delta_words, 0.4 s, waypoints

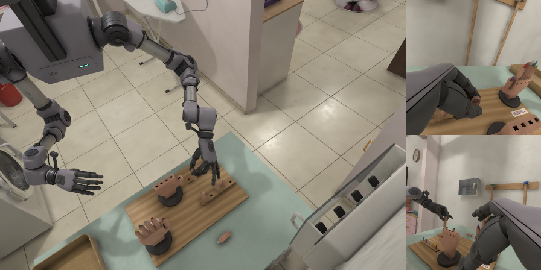R -513 855 458, 76 61 22, 62 -58 -53, 96, tips 15 -12 123, 26 105 124, 5 106 125, -16 106 122, -40 102 103. L -134 901 487, -60 69 -41, -56 0 83, 10, tips 13 -31 126, 21 -55 126, 5 -58 127, -19 -133 108, -44 -122 85. Base. Camera 1082, -9 80 59, 99 11 0

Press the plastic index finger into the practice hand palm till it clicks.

R right 0 L left 81 up 42 near 12 tipaway 1 cw 1 tipright 1 close 10t503472491i499512495m500515493r500500500l500500500
